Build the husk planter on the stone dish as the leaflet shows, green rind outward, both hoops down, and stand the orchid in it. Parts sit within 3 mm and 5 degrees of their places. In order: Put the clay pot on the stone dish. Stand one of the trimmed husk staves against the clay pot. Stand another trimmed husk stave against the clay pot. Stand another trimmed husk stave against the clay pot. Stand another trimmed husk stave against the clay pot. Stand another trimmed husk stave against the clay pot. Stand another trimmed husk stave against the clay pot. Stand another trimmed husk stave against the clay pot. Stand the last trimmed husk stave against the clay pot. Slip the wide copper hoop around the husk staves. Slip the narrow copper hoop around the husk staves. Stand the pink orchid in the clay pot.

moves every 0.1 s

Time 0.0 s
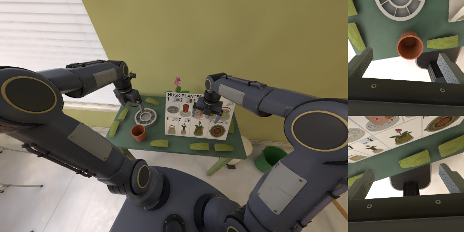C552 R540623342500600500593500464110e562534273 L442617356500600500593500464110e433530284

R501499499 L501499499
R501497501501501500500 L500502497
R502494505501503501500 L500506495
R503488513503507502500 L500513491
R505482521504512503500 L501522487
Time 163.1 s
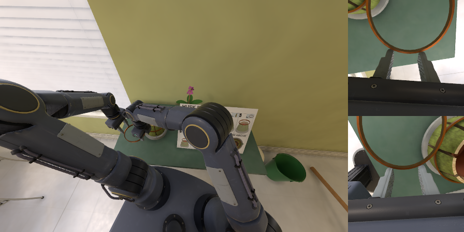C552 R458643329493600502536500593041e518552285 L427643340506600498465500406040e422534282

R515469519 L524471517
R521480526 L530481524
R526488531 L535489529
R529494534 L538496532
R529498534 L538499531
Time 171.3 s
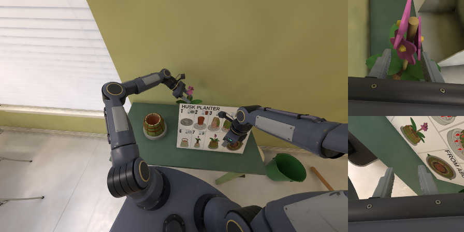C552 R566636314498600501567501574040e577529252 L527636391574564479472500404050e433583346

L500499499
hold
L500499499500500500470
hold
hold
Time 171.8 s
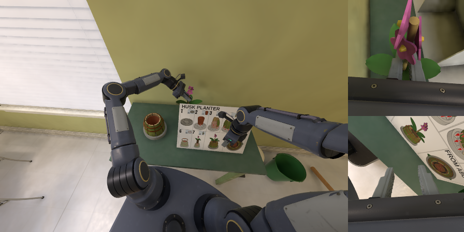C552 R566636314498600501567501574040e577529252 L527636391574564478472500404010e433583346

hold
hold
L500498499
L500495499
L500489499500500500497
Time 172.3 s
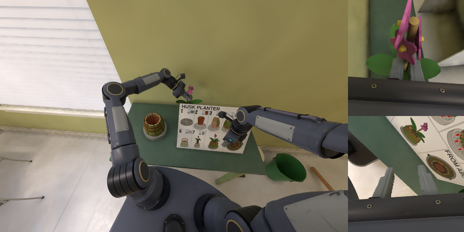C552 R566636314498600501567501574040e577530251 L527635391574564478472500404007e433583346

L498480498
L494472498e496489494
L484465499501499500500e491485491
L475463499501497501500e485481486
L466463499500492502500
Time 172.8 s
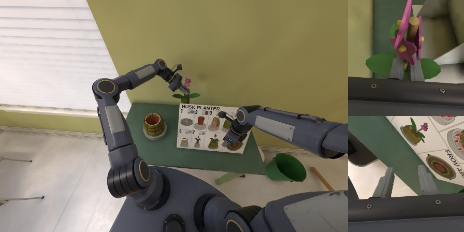C552 R566636314498600501567501574040e577529251 L520619391574565481475500403007e429576341

L461466498500486503500
L460469499500479504500
L464472499500474505500
L469475501500470505500
L474478500500470505500
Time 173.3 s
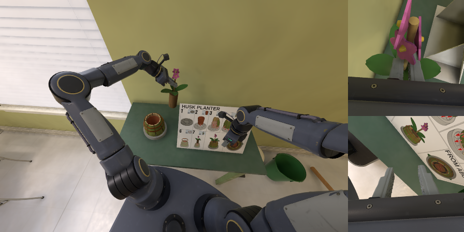C552 R566636314498600501567501574040e577530252 L502605392570570513518500402007e419556321

L480481500499470505500
L483482500498469504500
L486484500498469503500
L487484501498468503500
L489485501498469503500
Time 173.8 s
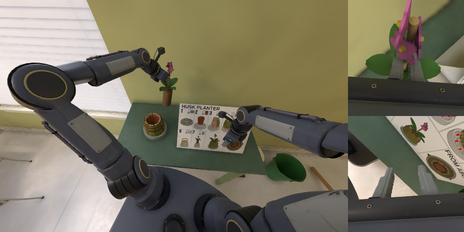C552 R566636314498600501567501574040e577530252 L493597393548576544568499427007e426538301

L490486500499469502500
L490488499499468501500
L490489499499468500500
L490490499499468500500
L490493498500468500500
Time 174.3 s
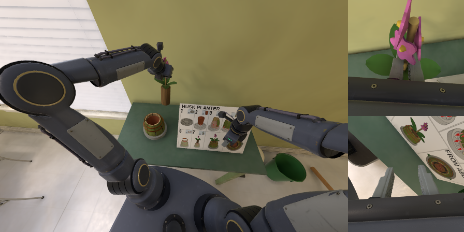C552 R566636314498600501567501574040e577530252 L488592393516577561597500474007e433532294

L490495496501468500500
L488496493502468500500
L486497490502468500500
L485498486503468500500
L483499480503468501500
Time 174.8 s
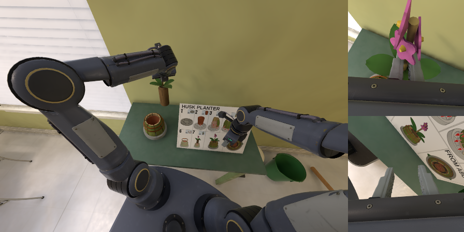C552 R566636314498600501567501574040e577530252 L481591388479575563595500530007e438531297

L482499474503468501500
L480500470504468502500
L478501466504468503500e506501508
L477502461503468503500
L477502460503469503500
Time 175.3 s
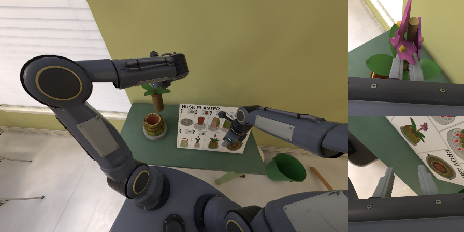C552 R566636314498600501567501574040e577530252 L470591372444569546564500577007e441532299

L479505460502472504500
L482508466502477504500
L487513475501483503500
L492514484500489502500
L496512492
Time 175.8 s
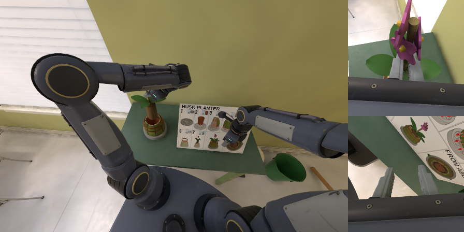C552 R566636314498600501567501574040e577530252 L463596360429564528537500593007e444532302

L498508496
hold
hold
hold
L500501499
L500504500
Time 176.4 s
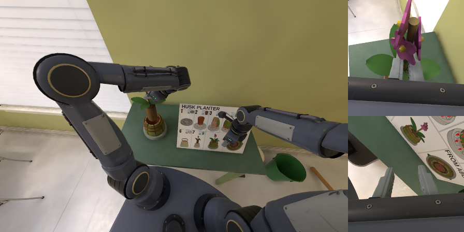C552 R566636314498600501567501574040e577530252 L463598359429564528537501593007e444532302

L499510500500499500500
L499516500
L499523500
L499529499
L499534499
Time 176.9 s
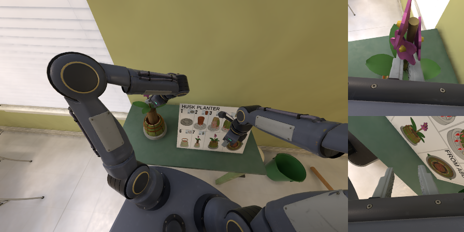C552 R566636314498600501567501574040e577530252 L462608360428564527536501593007e446534307

L500534499
L500531499
L500528499
L500522498e504508514
L500517499
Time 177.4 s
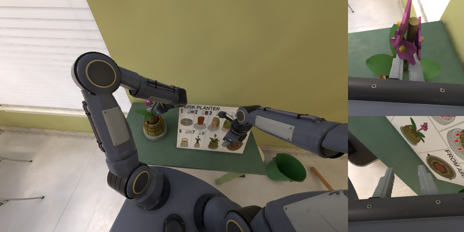C552 R566636314498600501567501574040e577530252 L462624360428564527536501593007e450538315

L500513499
L500511499
L500509499
L500507499
L500505498
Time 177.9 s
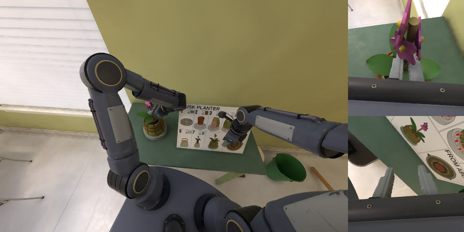C552 R566636314498600501567501574040e577530252 L462630360428564527536501593007e452540318

L500503499
L500501499
hold
hold
L500499499
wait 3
L500500499500500500533
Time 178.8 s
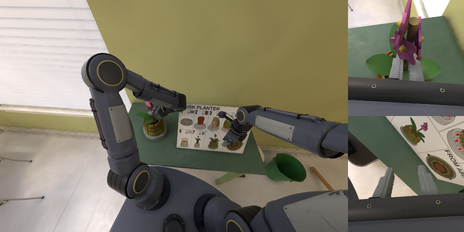C552 R566636314498600501567501574040e577530252 L462631360428564527536501593007e452540319

hold
hold
hold
L499499499
hold
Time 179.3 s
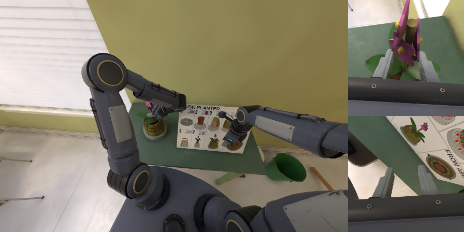C552 R566636314498600501567501574040e577530252 L462631360428564527536501593040e452540319

L501498499
L504496498
L509492495
L516485492501500499500
L524479490
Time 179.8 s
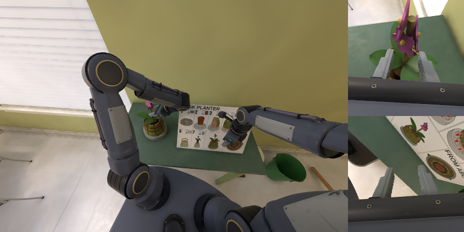C552 R566636314498600501567501574040e577530252 L467626358429565528536500593040e453539318

L529474488500500500500
L534471487499500499500
L536469486499500497500
L538469485497500493540
L540470484495500488540
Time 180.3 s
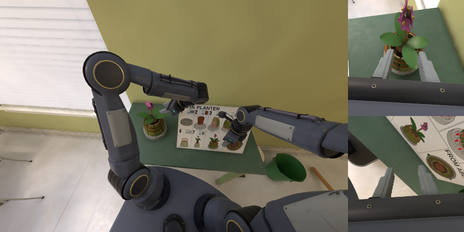C552 R566636314498600501567501574040e576530252 L486612351434570526536500593040e458536313

L541472484494500484540e497496493
L539473484494500483540
L531479487495500486540
L522485491496500490540
L512491495498500494531
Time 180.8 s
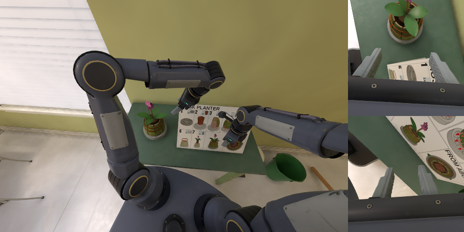C552 R566636314498600501567501574040e576530252 L502601345452586518536500593081e457534310

L505496497499500497500
hold
hold
hold
hold
